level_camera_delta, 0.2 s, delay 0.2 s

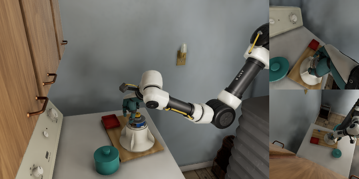R -30 462 750, -16 98 -9, -45 1 89, 27, tips 15 18 124, 15 76 125, 6 44 74, -10 40 66, -21 39 59. Base. Camera 634, 0 40 91, 100 0 0

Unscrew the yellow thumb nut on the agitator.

R534487539507524482500t500500500i500500500m500500500r500500500l500500500 B500500500
